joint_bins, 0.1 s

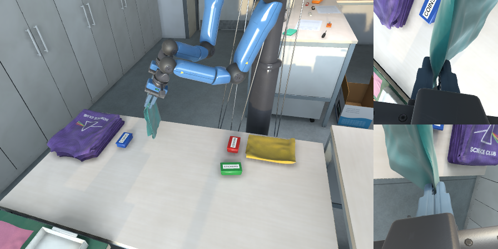R joints -27 12 107 -23 -96 -49, 553 -77 1088, 49 -20 -85, 79 -32 53, 4. L joints -16 17 96 3 -81 -96, 619 50 1066, 49 -20 -85, -79 32 -53, 13. Torso joints 839. Base. Camera 823 1029 1713, -29 -72 -63, -90 43 -8

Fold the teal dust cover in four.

132 133 119 128 131 130 0 128 136 113 132 134 123 19 128 128 128 128
